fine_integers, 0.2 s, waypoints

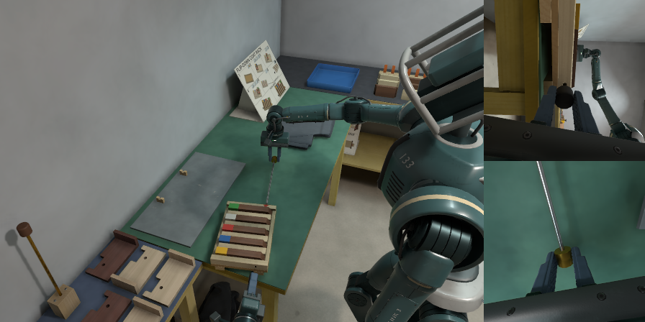R 560 -402 43, 0 0 -100, 98 18 0, 24. L 452 190 39, 19 -98 0, -20 -4 98, 25. Base. Camera 219 814 989, 30 -74 -60, -94 -35 -3
56025,-40179,4287,-20083,-24098,10,2354,45193,19011,3851,15812,-75,3084,2511,0,0,0

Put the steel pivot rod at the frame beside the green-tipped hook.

55942,-39667,4397,-20170,-23937,-36,34,45108,18721,3857,15619,2243,746,52,2,2,0
